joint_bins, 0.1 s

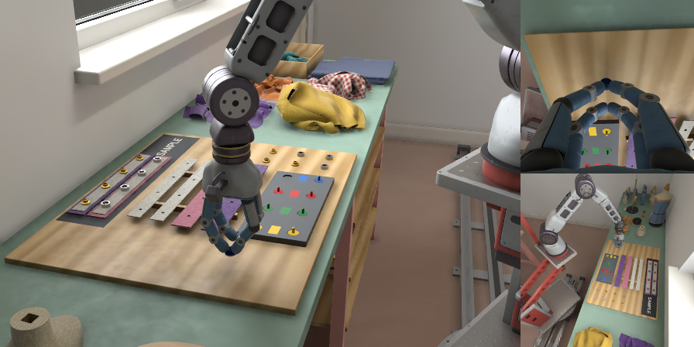R joints 34 42 108 -3 30 31, 718 -299 63, -2 -1 -100, 47 -88 0, 4, tips 18 -10 147, 18 10 147, -18 7 146, -18 -6 147. Torso joints 417. Base. Camera 1322 362 581, -65 -64 -41, -71 71 0

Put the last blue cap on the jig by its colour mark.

135 126 134 125 125 124 0 128 128 128 128 128 128 128 128 128 128 128 128 128 128 128 128
